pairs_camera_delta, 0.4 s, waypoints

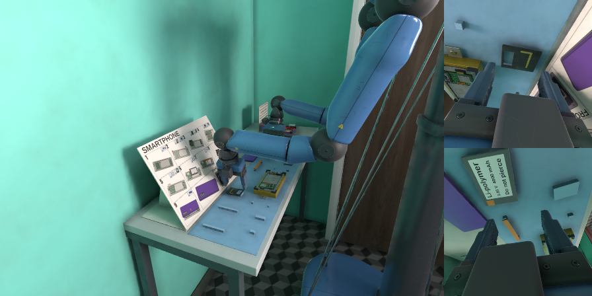R 242 6 1231, -13 99 10, 82 17 -55, 70. L 52 138 976, 20 76 62, -89 -12 43, 70. Base. Camera 1309, -5 -93 -36

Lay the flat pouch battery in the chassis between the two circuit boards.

R: position x=+2 y=+2 z=+49 rotation rx=-0.2 ry=+1.6 rz=+0.7 | L: position x=+0 y=+0 z=+0
